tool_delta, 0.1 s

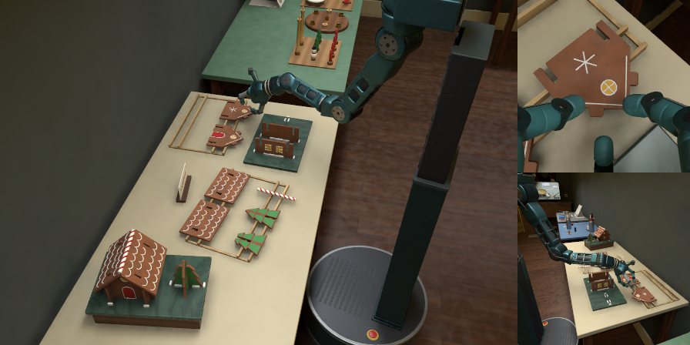R -37 1190 1711, -37 79 49, 93 33 17, 40, tips 0 -28 152, 24 14 153, -24 14 152. Base. Camera 1284, 0 68 74, 100 0 0

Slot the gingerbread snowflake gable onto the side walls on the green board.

R506512525497507502499t500500500i500500500m500500500 B500500500
